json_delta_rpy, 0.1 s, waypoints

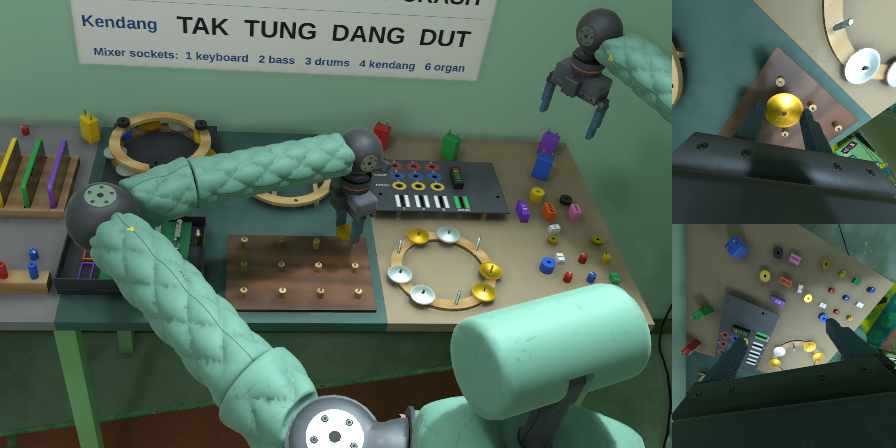R 922 -172 281, 0 0 -100, -68 -73 0, 110. L 708 259 73, 0 0 -100, -81 -59 0, 47. Base. Camera -487 272 1166, 74 1 -67, 10 -99 10

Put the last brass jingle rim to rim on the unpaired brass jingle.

{"right": {"position": {"x": -0.1, "y": 0.3, "z": 0.1}, "rotation": {"roll": -0.2, "pitch": 0.2, "yaw": 0.1}}, "left": {"position": {"x": 1.6, "y": -77.4, "z": 0.0}, "rotation": {"roll": 0.0, "pitch": 0.2, "yaw": 0.0}, "grip": 0.40}}
